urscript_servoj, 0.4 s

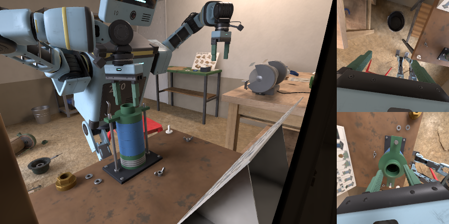R joints 150 48 -110 118 -68 86 135, 424 -213 244, 2 -1 -100, -93 -36 -2, 58. L joints -1 132 42 99 127 -91 34, 455 335 349, 0 0 -100, 0 -100 0, 110. Torso joints 419. Base. Camera 935 -555 422, -65 68 -34, 73 68 -2
servoj([2.6245, 0.8324, -1.9186, 2.0624, -1.1873, 1.4945, 2.3519]) # right
rq_move(121) # right
servoj([-0.0257, 2.3030, 0.7351, 1.7247, 2.2224, -1.5883, 0.5916]) # left
rq_move(0) # left
set_torso([0.419])
set_base([0.000, 0.000, 0.0000])

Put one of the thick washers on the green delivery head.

servoj([2.6272, 0.9975, -1.8276, 2.0990, -1.1790, 1.6396, 2.1758]) # right
rq_move(171) # right
servoj([-0.0268, 2.3044, 0.7352, 1.7253, 2.2227, -1.5872, 0.5928]) # left
